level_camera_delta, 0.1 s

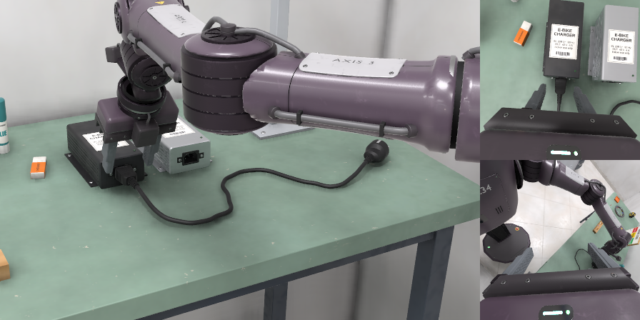R 297 167 989, -46 75 -48, -89 -42 19, 110. L -156 541 1115, -20 91 35, 88 1 48, 55. Camera 600, 1 43 90, 100 -3 0

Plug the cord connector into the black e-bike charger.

R500500500 L511456481498500499500
